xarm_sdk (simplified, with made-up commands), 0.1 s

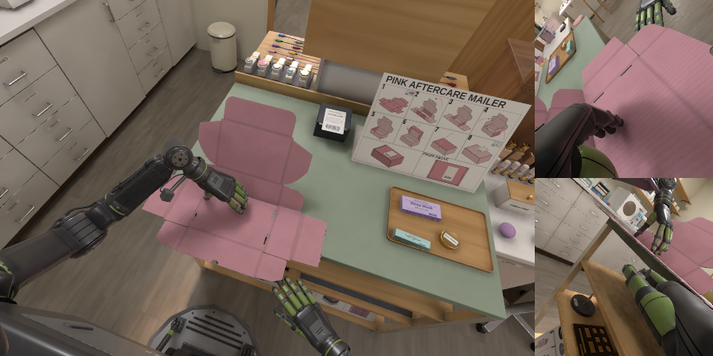R 262 -251 757, 27 38 -88, 49 73 47, 30, tips 56 104 75, 27 143 97, 4 153 102, -17 145 98, -40 123 85. L 469 41 866, 9 -1 -100, 3 100 0, 96, tips 15 12 123, 21 -106 124, 4 -105 126, -13 -107 121, -28 -104 102. Base. Camera 146 -167 1580, 54 13 -83, 32 -95 5
right.set_servo_cartesian([261.7, -250.7, 756.7, 152.1, 0.7, 145.6])
right.set_gripper_position(262)
right.move_thumb(55.8, 103.7, 74.7)
right.move_index(26.8, 143.0, 97.0)
right.move_middle(4.1, 153.4, 102.1)
right.move_ring(-17.5, 144.8, 97.6)
right.move_little(-40.1, 123.2, 84.6)
left.set_servo_cartesian([468.6, 41.3, 866.3, -179.7, 5.4, 178.4])
left.set_gripper_position(850)
left.move_thumb(15.5, 11.7, 122.9)
left.move_index(21.3, -106.1, 124.1)
left.move_middle(4.0, -105.2, 125.6)
left.move_ring(-12.6, -107.1, 121.3)
left.move_little(-28.2, -104.4, 101.9)
base.move(0.0, 0.0, 0.0)

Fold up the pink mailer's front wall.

right.set_servo_cartesian([260.5, -191.8, 754.5, 152.1, 0.8, 144.6])
right.set_gripper_position(261)
right.move_thumb(55.7, 104.1, 75.0)
right.move_index(26.5, 142.4, 97.7)
right.move_middle(4.3, 153.4, 102.5)
right.move_ring(-17.7, 145.1, 97.0)
right.move_little(-40.2, 123.4, 84.2)
left.set_servo_cartesian([467.2, 43.7, 851.2, -183.1, 4.3, 178.4])
left.move_thumb(15.6, 12.5, 122.2)
left.move_index(21.4, -106.1, 124.1)
left.move_middle(3.0, -109.1, 126.7)
left.move_ring(-12.6, -106.9, 121.4)
left.move_little(-28.6, -104.9, 102.0)
